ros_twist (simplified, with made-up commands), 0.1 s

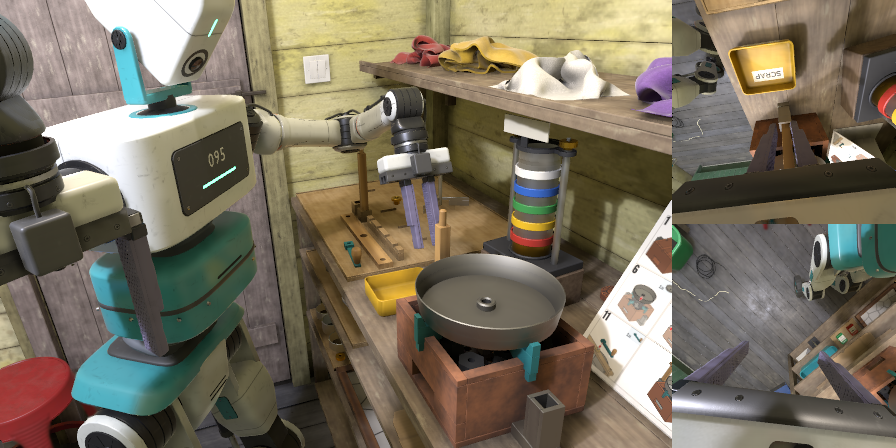R 240 -400 1137, 0 0 -100, 34 94 0, 128. L 444 193 1003, 22 -34 -91, 84 54 0, 25. Base. Camera 557 -631 1403, -30 87 -40, 95 30 -7

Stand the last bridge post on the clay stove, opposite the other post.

right_twist: {linear: {x: 0.000, y: 0.000, z: 0.000}, angular: {x: 0.00, y: 0.00, z: 0.00}}
right_gripper: {position: 0.128}
left_twist: {linear: {x: -0.133, y: 0.193, z: 0.014}, angular: {x: -0.05, y: -0.05, z: 0.02}}
left_gripper: {position: 0.039}
cmd_vel: {linear: {x: 0.000, y: 0.000}, angular: {z: 0.00}}
